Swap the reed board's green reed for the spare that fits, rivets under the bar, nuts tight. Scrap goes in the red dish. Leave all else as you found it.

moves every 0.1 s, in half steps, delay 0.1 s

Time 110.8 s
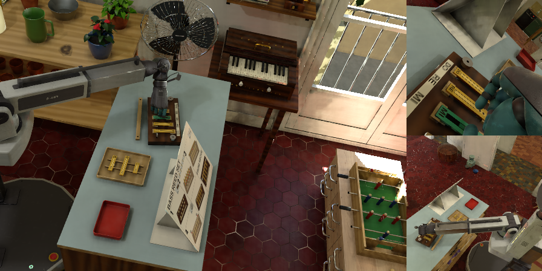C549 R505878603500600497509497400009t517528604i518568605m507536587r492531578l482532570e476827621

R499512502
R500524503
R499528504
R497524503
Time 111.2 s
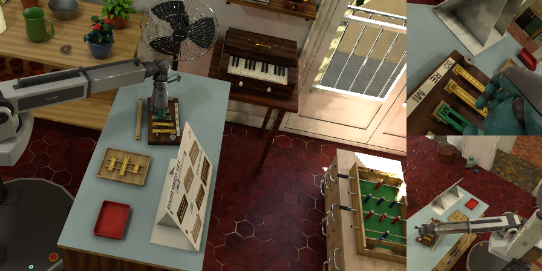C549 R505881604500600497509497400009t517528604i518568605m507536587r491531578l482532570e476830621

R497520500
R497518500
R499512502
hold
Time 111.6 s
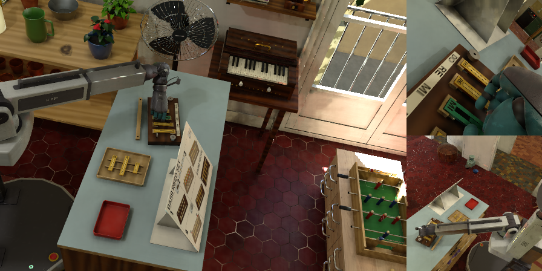C549 R505885603500600497509497400009t517528604i518568605m507536587r491531578l482532570e476833621

hold
hold
Rt500503500i500497500
Rt500505500i500495499
hold
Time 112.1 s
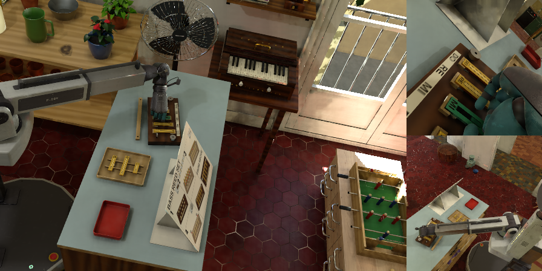C549 R505885604500600497509497400006t517530604i518565605m507536587r491531578l482532570e476833621

Ri501495499
Rt500498500i500496500
Ri500496500
Ri501496499
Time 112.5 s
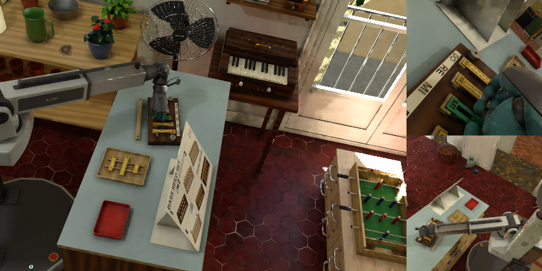C549 R505885604500600497509497400003t517530604i519560604m507536587r491531578l482532570e476833621

Ri501495499
Ri501495499
Ri500498499
Rt500504499i500498498m500500499r500500499l501500500
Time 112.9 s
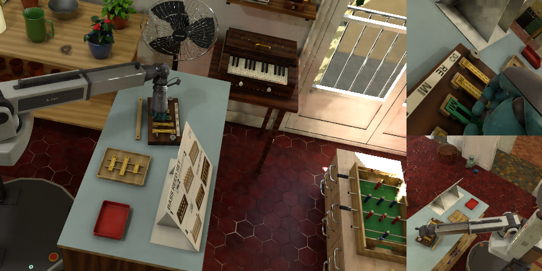C549 R505885603500600497509497400002t517529604i519556604m507536587r491531578l482532570e476833621

R497504503t501507498i501495497m500499496r500499496l501499497
Rm500498496l502499496
Rt500506497i501494497m500498496r500499496
Rt500506497i501495497m500498496r500499496l502499496
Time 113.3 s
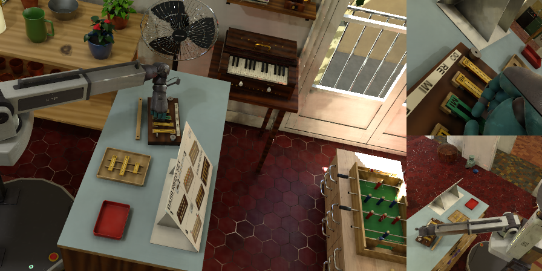C549 R505885604500600497509497400000t518534604i520551601m507534583r492530575l483531567e476833622

Rt500507497i501496498m500498496r500499496l501499496
Rt500507496i500496498m500499496r500499496l501499496
Ri500498499m500499496r500499496l501500497
Rm500499496r500499496l501500497
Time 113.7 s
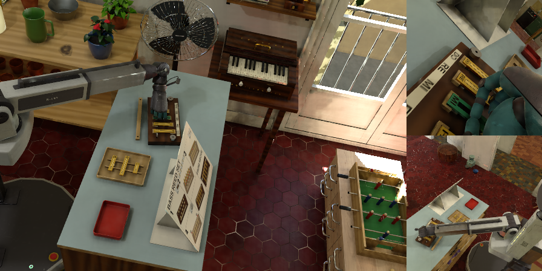C549 R505885605500600497509497400000t518537604i522548599m507533578r492529571l483530562e476833622

R497502500500500500500i499500500m500499496r500499496
Rt500505495m500499496r500499496l500500498
Rt500505495i500496498m500500497r500500496l500501498
R500500497t500509495i501494497m500500497
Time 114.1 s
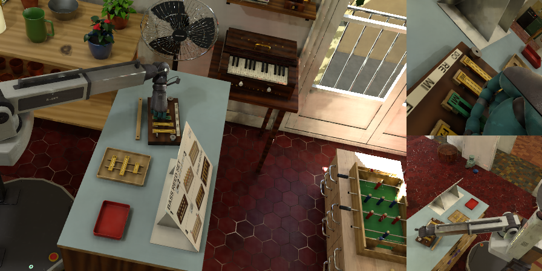C549 R505885605500600497509497400000t519538604i521549600m507531573r492528567l483530558e476833622

Rm500501498r500500497l500501499
Rm500501498r500500497
Ri501495496l501500500
Rt500508494l501500500
Ri501496496
Rr499501499
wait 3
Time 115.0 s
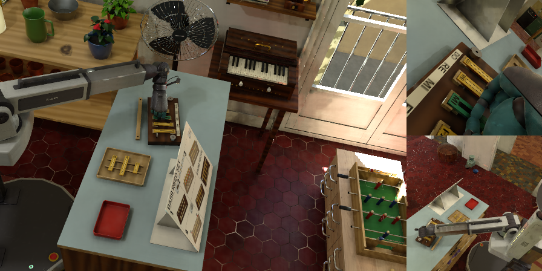C549 R505885605500600497509497400000t518538604i521548600m507533570r492529564l483531556e476833622

Rt500507495i501496496
Ri501497496
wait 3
R499498492t500505496i501498498l500500501
R501496486t500499498i500505501m500500503r500500503l501499504
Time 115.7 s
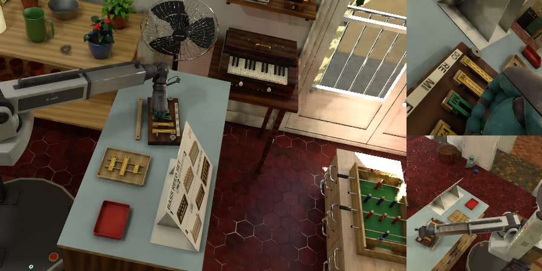C549 R505885605500600498509498400000t518538605i521549599m507533570r492529564l483531556e476833622

R501496486498502499500t499492500i498516505m500502510r500501511l500500507
R500496490t499489499i497521506m499503514r500501508l500501509
Rt499491500i498515504m499503511r499501505l500501507
Rt499495499i498507501m500502507r499502505l500502507
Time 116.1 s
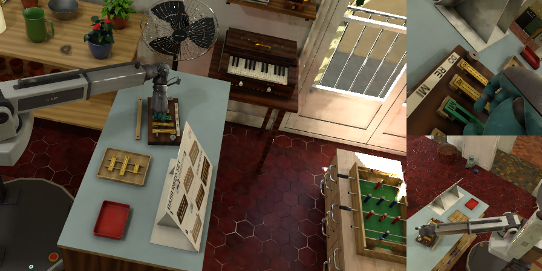C549 R505884603501600497508497400010t517527605i518568605m506535583r492530573l482531565e476832621

Rt500500499i499502500r500501503l500501502
R497504503r500501503l500501502
R499506502l500501502
R499508502t500501500l500501503
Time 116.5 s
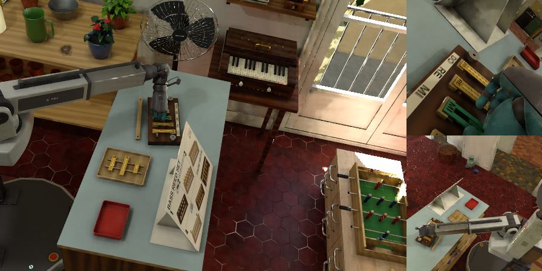C549 R505885603501600497508497400011t517526604i517570605m507536586r491531578l482532568e476833621

R499508502t500501500
R499508502
Rt500501500l500500501
hold
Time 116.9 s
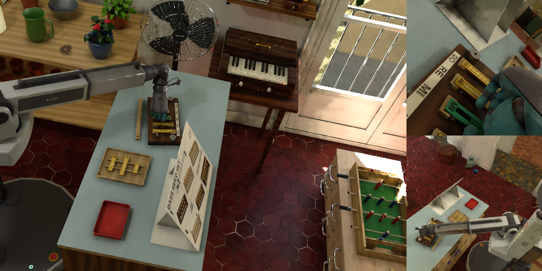C549 R506885603501600497508497400011t517527604i517570605m507536586r491531579l482533570e476833621

hold
R497504503507500501500t500503500
R496502505512500502500t501500500i500502500
R497502503512500502500t500503499i500499499m500500499r500499497l501500499
R499502502507500501500t501505498i501495498m500498496r500499496l501499496
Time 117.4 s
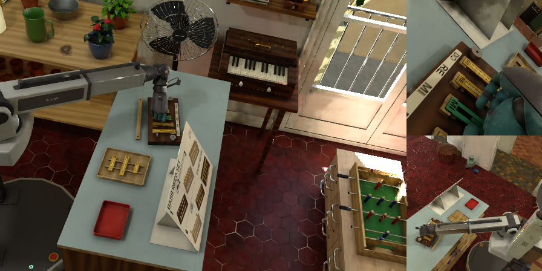C549 R505885604500600503508503400010t518528604i517571605m507536586r491531579l482532570e476832618

R499502502506500499500t500507497i501493497m500498496r500499496l502499496
R499504502m500498496r500499496l502499496
R500502500500500500500t501505499i501497499m500498496r500499496l501499496
R498502499t501505499m500499496r500499496l501499496
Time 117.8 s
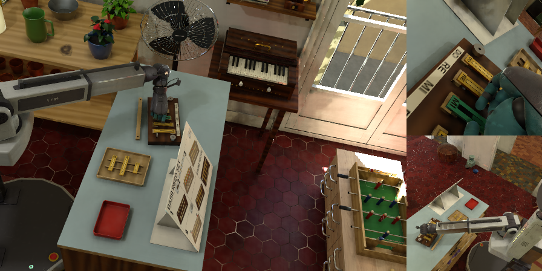C549 R505886604500600507508507401002t517532602i518564602m507534582r492530574l483531565e476831617

Rt501506499i500498500m500499496r500499496l501499496
R498502499t500497501i499504503m500503506r500501503l499501507
Rt499498501i499504503m499504509r500502506l498502509
Ri500500501l499502508
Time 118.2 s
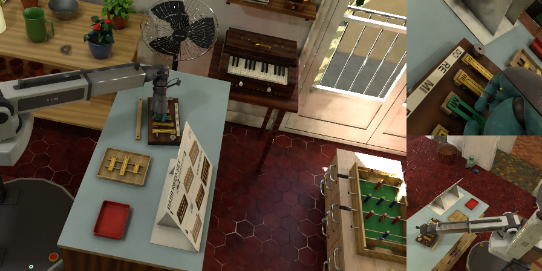C549 R505886604500600506508506401003t518531604i518565603m507534582r492530574l483530565e476832617

Ri500498500
hold
Ri500498500
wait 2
Ri500498500
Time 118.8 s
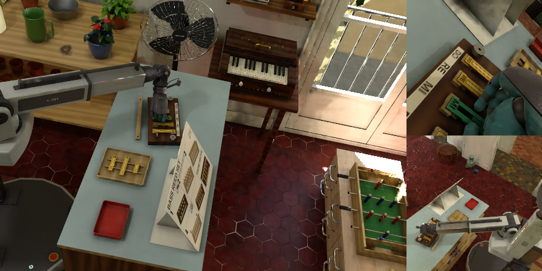C549 R505886604500600506508506401004t517530604i518562604m506537587r492531578l482532570e476832617

hold
hold
Ri500498499
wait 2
Ri500498500
hold
Ri500498500
Rt500502499i500501500
Rt501504498i501498498m500499497r500499497l501500498
Rt501505498m501498496r500499496l501499496
Ri500497498m501498496r500499496l502499496
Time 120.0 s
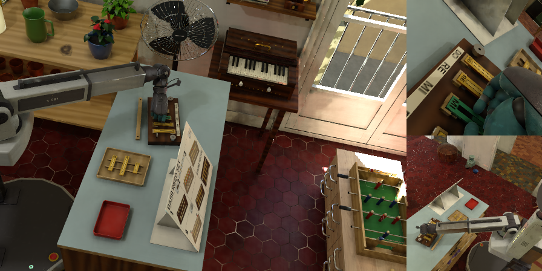C549 R505886604500600506508506401001t518532604i519559603m506536586r492531577l482532569e476831617

Ri500497500m500498496r500499496l502499496
Rm500498496r500499496l501499496
Rm500498496r500499496
Rm500499496r500499496l501500497
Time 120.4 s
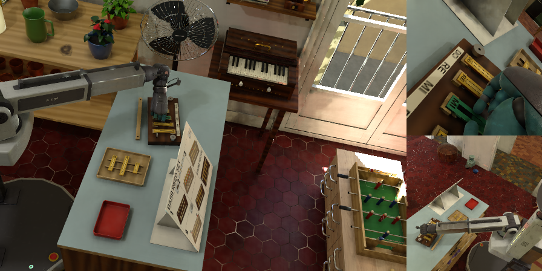C549 R505886604500600506509506401000t518533605i519559603m507533580r492530572l483530563e476831617

Rm500499496r500499496
hold
R498500499m500500496r500500496l500501499
R498496499
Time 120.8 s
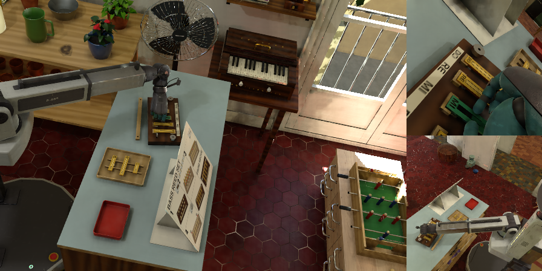C549 R505885604500600506509506401000t518533605i519559603m507532576r492529569l484530561e476831617

R500490500
R500484500i501496498m500500498r499500497l501500500
R498480499
R497482500
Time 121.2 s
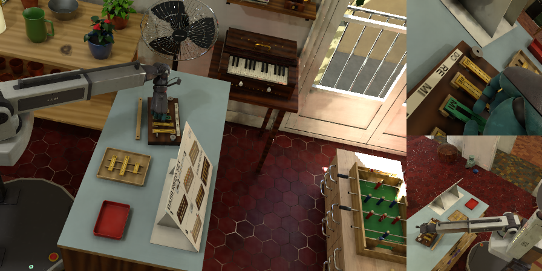C549 R506883604500600506508506401000t518533605i519560604m507533573r492529567l483531559e476829617

R497490503t499502498
hold
R499500502
hold
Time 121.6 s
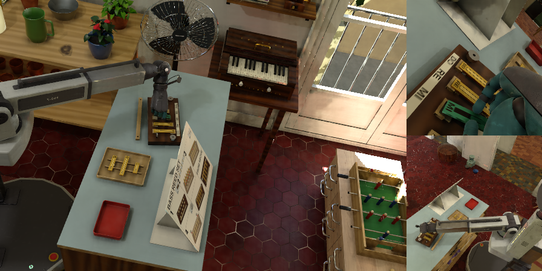C549 R505881604500600506508506401000t518534605i519560604m507533572r492529566l483531559e476827617

hold
R497494503
R497486503
R497478503
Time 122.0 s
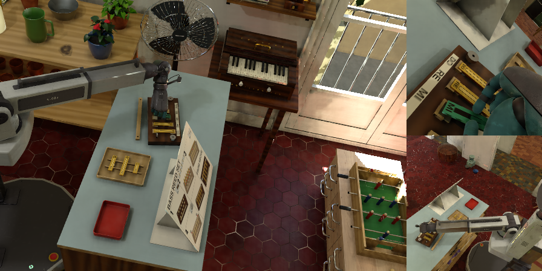C549 R505879604500600506508506401000t518534605i519560604m507533572r492529566l483531559e476826617

R499470502
R499452502
R497440495500504500500
R486446466500508500500
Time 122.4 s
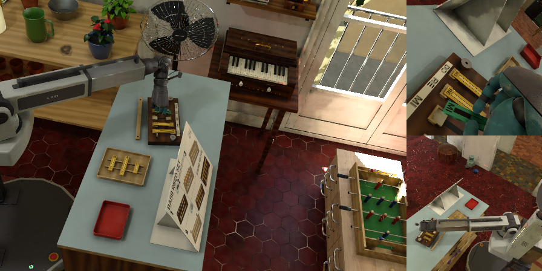C549 R505870603500600506507506400000t518534605i519560604m507533572r492529566l483531559e476818617

R477464430497514500500
R469484405497516500500
R467496394497516500500
R464502391497514500500t499501498i500495496
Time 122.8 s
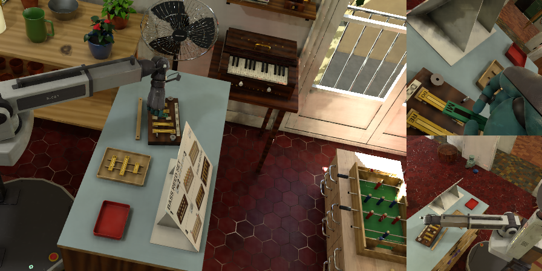C549 R500865585501600505497506400000t518534605i519560604m507533572r492529566l483531559e472813601

R466504390497516500500
R466504390497516500500
R466504390497518500500
R464504391497518500500
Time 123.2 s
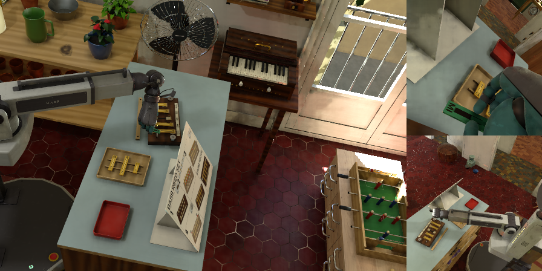C549 R493865561501600505486505401000t518533605i519559603m507533572r492529566l483531559e467814581

R466504393497518500500
R467502391497518500500
R467502391497518500500
R467502391497518500500
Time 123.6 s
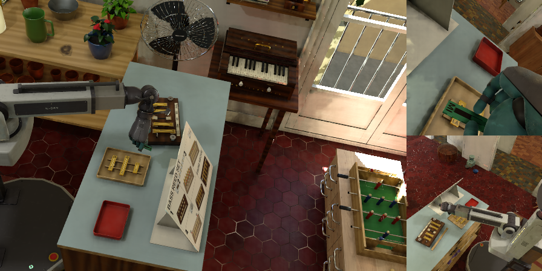C549 R486866538501600504473504404000t518533605i519559603m507533572r492529566l483531559e463814561

R466504390496518502500
R466504390496518502500
R467502391497518500500
R467502391497518500500
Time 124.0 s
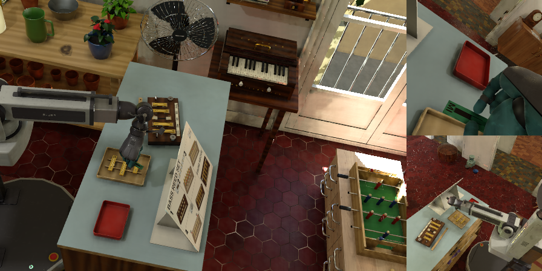C549 R479866515501600503460503408000t518533605i519559603m507533572r492529566l483531559e459814542

R467502391496518502500
R467504391494518501500
R467504391496516499500
R466502390497514500500
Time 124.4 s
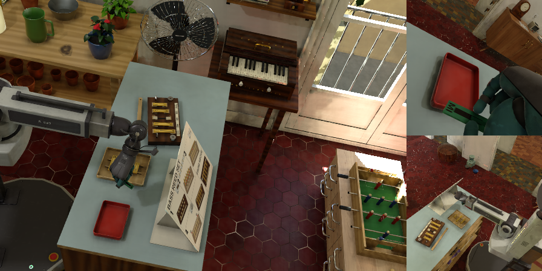C549 R472867491501600502449502414000t518533605i519559603m507533572r492529566l483531559e455815523

R467504391497514500500
R471518399497516500500
R474534415496516502500
R485552449496510502500
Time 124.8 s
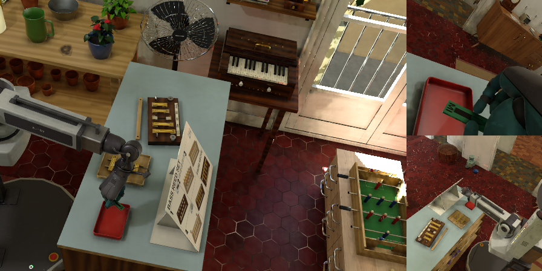C549 R466871470501600501440501420000t518533605i519559603m507533572r492529566l483531559e453818505

R494562482497506500500
R498544499
R499518502
hold
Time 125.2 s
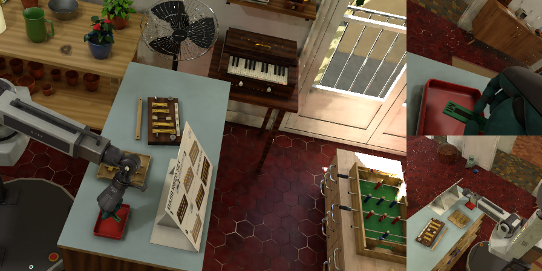C549 R465879468500600500438500422000t518533605i519559603m507533572r492529566l483531559e454825503

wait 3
R500498503
hold
R499500504
hold
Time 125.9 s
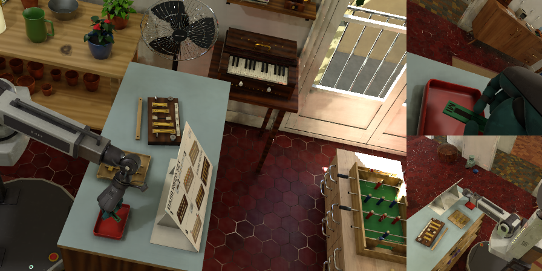C549 R465879468500600500438500422000t518533605i519559603m507533572r492529566l483531559e454825503

hold
R496522499
R493542499
R494546501
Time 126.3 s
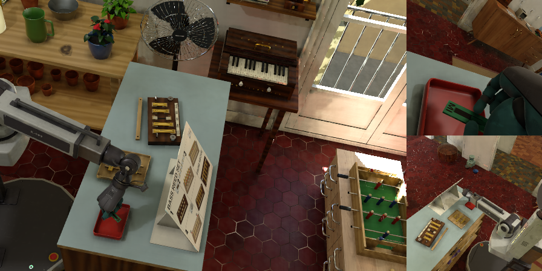C549 R465882468500600500438500422000t518533605i519559603m507533572r492529566l483531559e454829503

R497540500
R499538502
R499534502
R497520503
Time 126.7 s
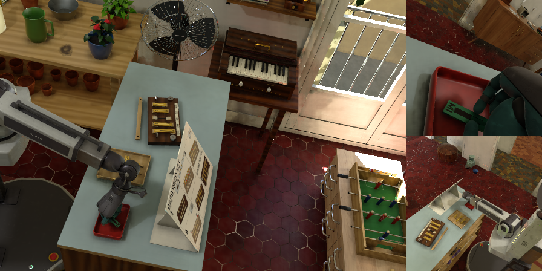C549 R465891468500600500438500422000t518533605i519559603m507533572r492529566l483531559e454835502

hold
R499500502
hold
R499502502t499502499i501497498l500500501
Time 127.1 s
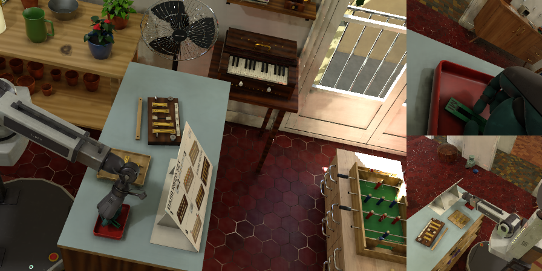C549 R465892468500600500438500422000t518533605i519559603m507533572r492529566l483531559e454836502

Rt500501500i500499500r500500499l500500501
Rt500499500i500501500r500500501l501500500
Rr500500501l501500500
Rt500498500i500501500r500500499
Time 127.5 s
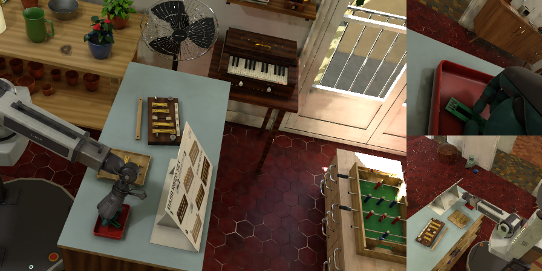C549 R465892468500600500438500422000t518532605i519560603m507533572r492529567l483530559e454836502

Rt500496500i499506501m500502505r500500503l500500504
Rt500493501i499509502m500502506r500500505l500501508
Rt499492500i498511502m500502507r500500505
Ri499507501m500500507r500501503l500501504
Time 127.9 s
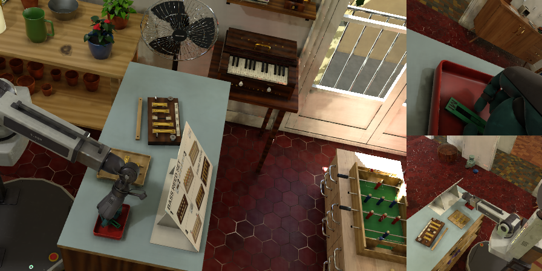C549 R465892468500600500438500422009t518527605i518567605m507534577r492529571l483531564e454836502

Rm500501506r499501503l500501502
Rt500500499m500501505r499501503l500501502
Rm499502504r499501503l500501502
Rr500501502l500501502
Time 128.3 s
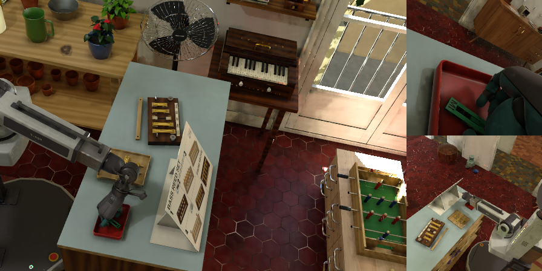C549 R465892468500600500438500422016t517523604i517572605m507536585r491530576l482532567e454836502

Rr500501502l500501502
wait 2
R499494502l500500502
R499472502
R497446503
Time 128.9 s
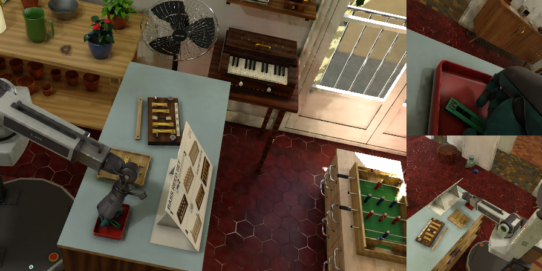C549 R465891467500600500438500422016t517523604i517572605m506536586r491531578l482533570e454834502

R497420507
R497408513
R496422527
R494446539
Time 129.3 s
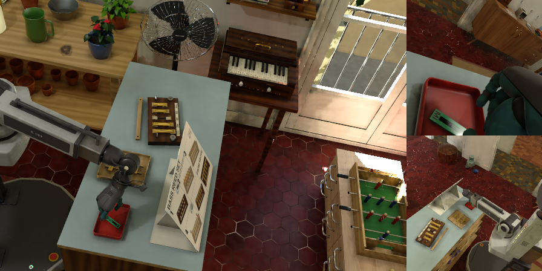C549 R464874469501600500438500422016t517523604i517572605m506536586r491531578l482532570e453820505

R496472530
R497492513
hold
hold
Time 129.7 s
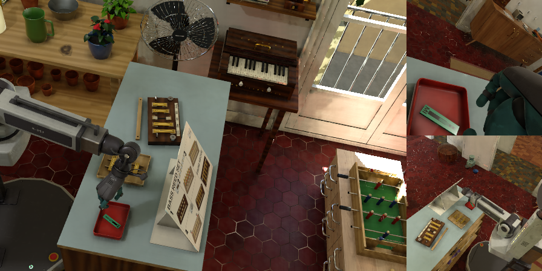C549 R464869474500600500438500422016t517523604i517572605m506536586r491531578l482532570e452817508

hold
Rt501498504i500504505m500502504
Rt501490511i499514512m499513520
Rt500479516i501523513m499532533
Rt498473513i505524508m500552530
Rt498477507i505516502m501553517
